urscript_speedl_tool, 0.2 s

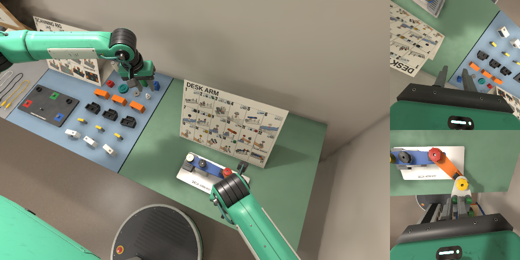R 28 759 88, 0 100 0, 96 0 -29, 13. L -259 646 491, 0 100 0, -100 0 5, 37. Base. Camera 968, -10 90 42, 99 11 0

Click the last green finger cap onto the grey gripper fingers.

speedl(in_tool([0.001, 0.003, -0.007, 0.00, 0.00, 0.00]), a=5) # right
rq_move(255) # right
speedl(in_tool([0.000, 0.000, 0.000, 0.00, 0.00, 0.00]), a=5) # left
rq_move(170) # left
set_base([0.000, 0.000, 0.00])
